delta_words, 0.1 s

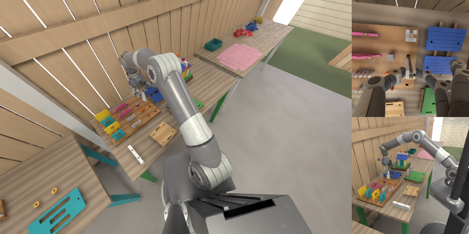R -266 677 657, 4 100 5, 69 -7 72, 16, tips 0 -21 175, 30 104 172, 0 18 176, -30 106 172. Base. Camera 812, 0 84 54, 100 0 0

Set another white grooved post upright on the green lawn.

R right 40 up 16 near 23 tipaway 0 close 14t500527487i500496503m500461479r500502499 B500500500
